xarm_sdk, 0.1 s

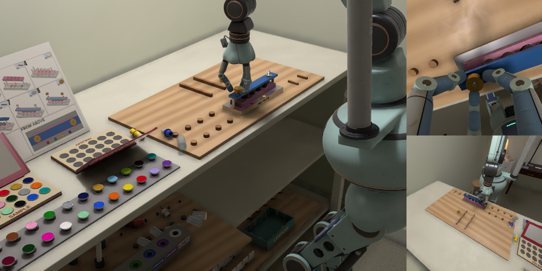R 358 64 87, 0 0 -100, -79 -61 0, 30, tips 0 -22 147, 20 11 147, -20 12 147. Base. Camera -527 1275 779, 56 -66 -50, -77 -64 -1
arm.set_servo_cartesian([357.6, 63.5, 87.2, 180.0, 0.0, -52.5])
arm.set_gripper_position(178)
arm.move_thumb(0.0, -22.5, 146.8)
arm.move_index(20.3, 11.5, 147.0)
arm.move_middle(-19.8, 11.6, 146.7)
base.move(0.0, 0.0, 0.0)

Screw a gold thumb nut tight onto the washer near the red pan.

arm.set_servo_cartesian([357.4, 63.5, 87.0, 180.0, 0.0, -29.5])
arm.set_gripper_position(197)
arm.move_thumb(0.0, -24.2, 146.8)
arm.move_index(22.2, 12.5, 147.0)
arm.move_middle(-20.6, 12.0, 146.7)
